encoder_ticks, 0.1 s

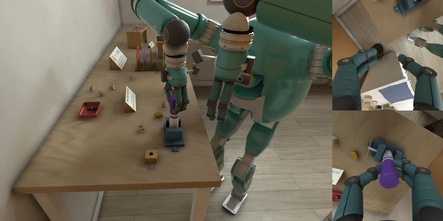R joints 137 57 -94 106 112 -80 0, 469 -74 134, 1 1 -100, 28 96 1, 19, tips 0 -18 144, 12 17 145, -12 19 145. L joints 131 58 -72 90 -70 104 -99, 512 117 238, 1 0 -100, -96 -29 -1, 44, tips 0 31 145, 12 -30 146, -12 -30 146. Torso joints 370. Base. Camera 867 296 501, -57 -59 -58, -72 69 0
3611,2701,981,3253,3323,1143,2047,19,0,-18,144,12,17,145,-12,19,145,3543,2713,1232,3073,1247,3229,924,44,0,31,145,12,-30,146,-12,-30,146,370,0,0,2048

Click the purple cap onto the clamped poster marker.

3610,2698,983,3248,3327,1137,2044,4,0,20,120,12,-12,132,-12,-12,131,3545,2713,1232,3071,1247,3230,923,44,0,31,145,12,-31,146,-12,-30,146,370,0,0,2048
